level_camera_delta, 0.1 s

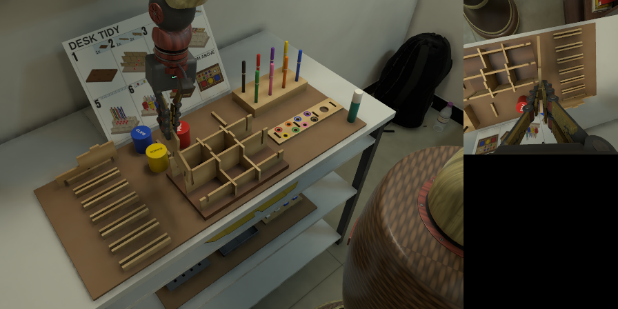R -145 624 657, -14 99 -6, -88 -15 -46, 5. Base. Camera 1604, -1 74 68, 100 1 0

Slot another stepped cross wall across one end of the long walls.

R517498498499484500495 B500500500
